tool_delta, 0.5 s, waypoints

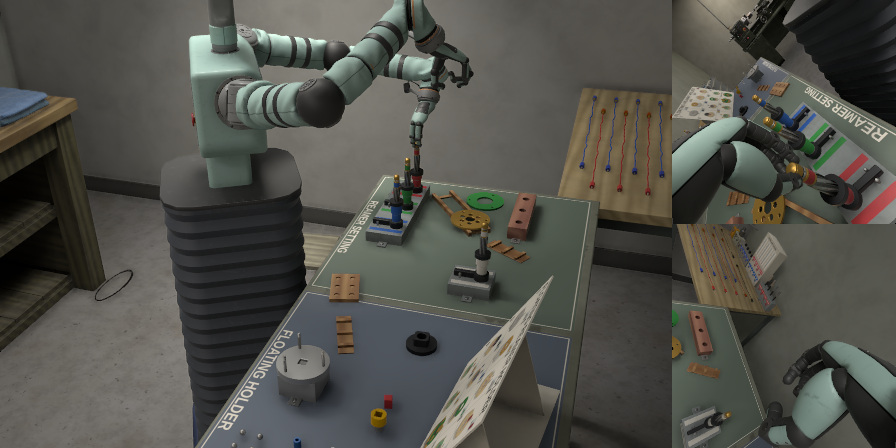R 228 560 1579, 0 100 0, 98 0 18, 14, tips 14 21 91, 14 58 92, 5 36 62. L 205 871 2022, 0 100 -1, 36 1 93, 5, tips 12 -31 104, 21 -51 106, 5 -47 105. Base. Camera 1952, -2 49 87, 100 3 0

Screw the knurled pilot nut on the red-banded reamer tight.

R501499499500500500501t500499500i500500500m500500500 L501501499499500503495t501488496i498510496m500504498 B500500500
